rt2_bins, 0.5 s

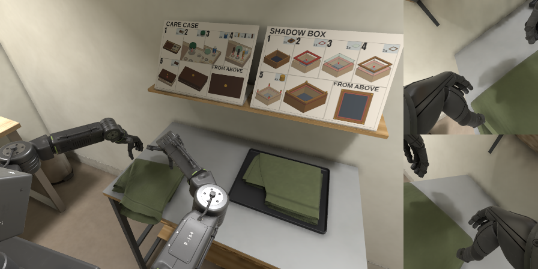R 660 -18 90, -8 9 -99, 99 7 -8, 54, tips 12 6 104, 18 73 105, 3 72 105, -11 73 102, -23 74 92. L 669 176 89, -12 -9 -99, -99 3 12, 54, tips 13 -6 104, 18 -73 105, 3 -73 105, -11 -73 102, -23 -74 92. Base. Camera 17 -374 782, 75 26 -60, 30 -95 -3

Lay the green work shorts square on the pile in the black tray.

0 134 127 124 128 133 113 82 128 128 128 128 128 128 128 128 128 128 128 128 128 128 128 131 122 124 129 128 131 83 128 128 128 128 128 128 128 128 128 128 128 128 128 128 128 128 128 128
